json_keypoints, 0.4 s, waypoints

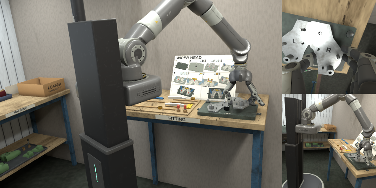R 640 -159 68, 2 -2 -100, 52 -86 2, 79, tips 0 -52 176, 30 44 178, 0 51 178, -30 102 174. Base. Camera -561 -864 523, 59 76 -27, 77 -63 -9
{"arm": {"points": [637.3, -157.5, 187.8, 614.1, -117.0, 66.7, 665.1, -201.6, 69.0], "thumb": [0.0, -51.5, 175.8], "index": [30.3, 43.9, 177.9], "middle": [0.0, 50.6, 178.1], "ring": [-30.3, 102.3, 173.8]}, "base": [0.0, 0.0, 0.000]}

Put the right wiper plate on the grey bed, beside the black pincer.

{"arm": {"points": [637.9, -156.8, 180.9, 617.2, -122.5, 60.2, 661.1, -194.5, 61.6], "thumb": [0.0, -13.7, 166.8], "index": [30.3, 18.7, 172.8], "middle": [0.0, 18.0, 172.1], "ring": [-30.3, 108.2, 169.4]}, "base": [0.1, 0.0, 0.001]}
